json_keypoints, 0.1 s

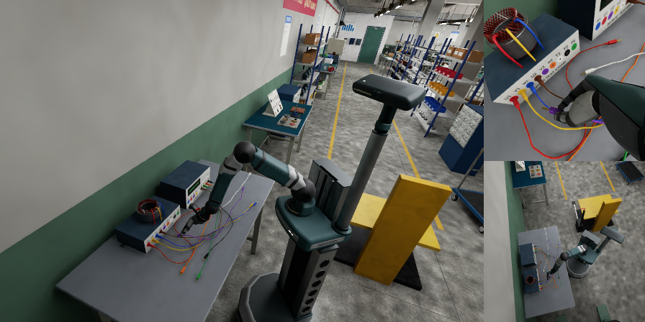R 607 -193 94, 73 34 -59, -9 -81 -58, 0, tips 15 36 125, 17 57 126, 7 45 63. Base. Camera 698 741 1108, -33 -79 -51, -94 34 8
{"arm": {"points": [518.8, -233.4, 165.3, 607.5, -184.7, 100.0, 605.7, -200.9, 88.5], "thumb": [14.9, 35.7, 124.7], "index": [16.9, 56.6, 126.2], "middle": [6.6, 44.9, 62.6]}, "base": [0.0, 0.0, 0.000]}

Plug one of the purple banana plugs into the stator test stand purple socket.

{"arm": {"points": [521.8, -257.6, 159.0, 619.3, -221.0, 98.5, 613.9, -235.2, 84.7], "thumb": [17.4, 54.0, 118.2], "index": [19.6, 38.0, 118.6], "middle": [6.6, 44.9, 62.4]}, "base": [0.3, 0.0, -0.001]}
